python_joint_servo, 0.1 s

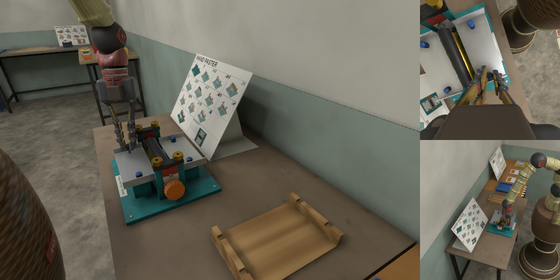R joints -41 9 47 98 -10 34 152, 370 256 105, -4 -17 -99, -98 22 0, 14. Torso joints 272. Base. Camera 388 -384 433, 30 82 -49, 93 -36 -3
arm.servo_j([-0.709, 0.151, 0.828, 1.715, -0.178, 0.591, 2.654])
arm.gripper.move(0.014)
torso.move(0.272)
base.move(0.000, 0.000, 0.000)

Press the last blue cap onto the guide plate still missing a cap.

arm.servo_j([-0.710, 0.158, 0.836, 1.712, -0.181, 0.578, 2.659])
arm.gripper.move(0.008)
